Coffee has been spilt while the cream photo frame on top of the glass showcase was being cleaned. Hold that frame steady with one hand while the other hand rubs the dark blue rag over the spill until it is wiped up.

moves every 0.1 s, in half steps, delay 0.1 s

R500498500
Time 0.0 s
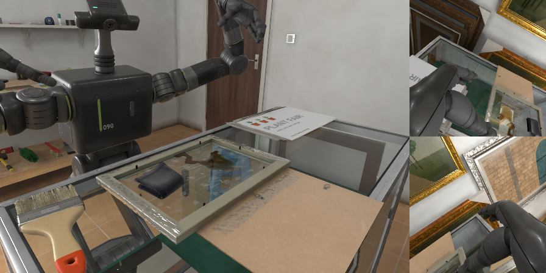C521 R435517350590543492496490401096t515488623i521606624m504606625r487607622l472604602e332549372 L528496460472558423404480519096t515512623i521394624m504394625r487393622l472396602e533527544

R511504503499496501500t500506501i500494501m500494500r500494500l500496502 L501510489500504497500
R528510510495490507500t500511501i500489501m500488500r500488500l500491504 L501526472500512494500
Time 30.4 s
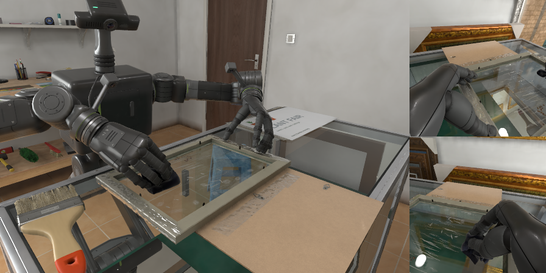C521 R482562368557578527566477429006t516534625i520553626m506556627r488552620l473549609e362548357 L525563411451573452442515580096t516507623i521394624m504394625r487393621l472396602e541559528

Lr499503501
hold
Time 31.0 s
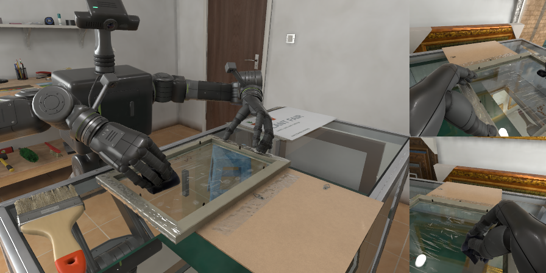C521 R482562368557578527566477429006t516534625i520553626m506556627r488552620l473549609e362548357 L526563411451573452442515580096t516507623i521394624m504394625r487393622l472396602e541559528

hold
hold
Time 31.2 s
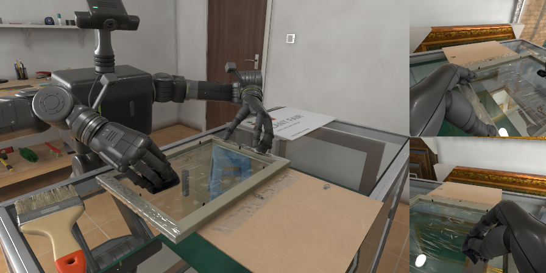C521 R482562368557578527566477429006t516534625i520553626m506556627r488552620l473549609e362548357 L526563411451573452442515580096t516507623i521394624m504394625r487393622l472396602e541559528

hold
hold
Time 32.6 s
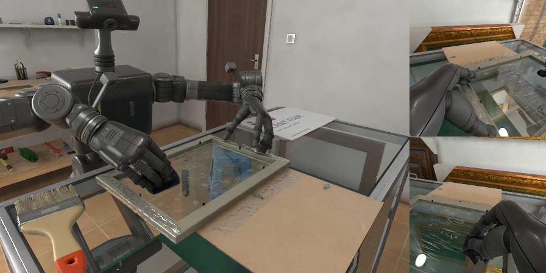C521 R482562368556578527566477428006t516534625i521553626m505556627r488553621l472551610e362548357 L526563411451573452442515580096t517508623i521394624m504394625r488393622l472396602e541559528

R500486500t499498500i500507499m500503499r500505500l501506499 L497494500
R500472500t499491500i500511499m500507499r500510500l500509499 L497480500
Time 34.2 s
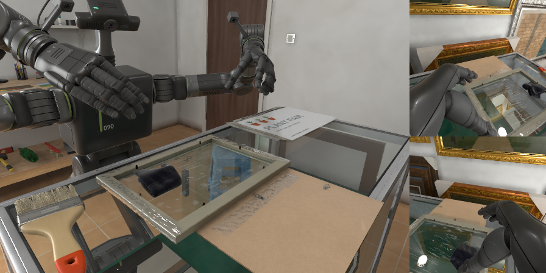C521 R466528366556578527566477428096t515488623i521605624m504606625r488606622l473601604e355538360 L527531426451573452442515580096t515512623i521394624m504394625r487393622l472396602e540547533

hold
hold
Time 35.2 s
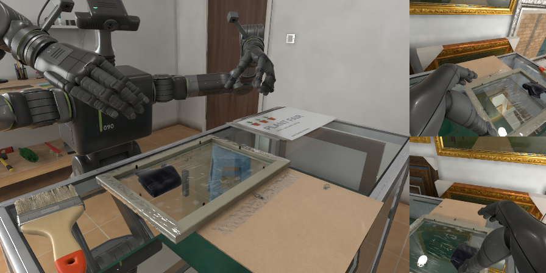C521 R466528366556578527566477428096t515488623i521605624m504606625r488606622l473601604e355538360 L527531426451573452442515580096t515512623i521394624m504394625r487393622l472396602e540547533

hold
hold
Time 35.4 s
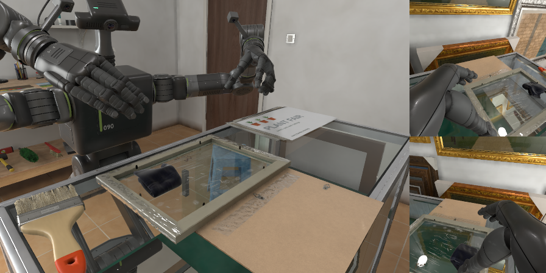C521 R466528366556578527566477428096t515488623i521605624m504606625r488606622l473601604e355538360 L527531426451573452442515580096t515512623i521394624m504394625r487393622l472396602e540547533

done
